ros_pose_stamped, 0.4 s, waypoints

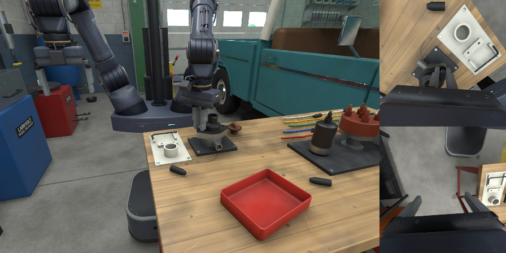R 446 -243 1037, 0 0 -100, -16 99 0, 110. L 492 146 921, 0 0 -100, -67 -74 0, 15. Base. Camera 1081 47 1187, -91 10 -41, 11 99 0
right_pose: {position: {x: 0.4455, y: -0.2427, z: 1.0369}, orientation: {x: 0.080, y: -0.997, z: 0.001, w: 0.002}}
right_gripper: {position: 0.1096}
left_pose: {position: {x: 0.4922, y: 0.1459, z: 0.9208}, orientation: {x: 0.933, y: -0.360, z: 0.000, w: 0.000}}
left_gripper: {position: 0.0149}
base: {forward: 0.0000, left: 0.0000, turn_left: 0.000}

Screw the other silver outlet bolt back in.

right_pose: {position: {x: 0.4454, y: -0.2427, z: 1.0370}, orientation: {x: 0.080, y: -0.997, z: 0.001, w: 0.002}}
left_pose: {position: {x: 0.4917, y: 0.1458, z: 0.9201}, orientation: {x: 0.927, y: -0.376, z: 0.000, w: 0.000}}
left_gripper: {position: 0.0000}
base: {forward: 0.0001, left: 0.0000, turn_left: 0.000}
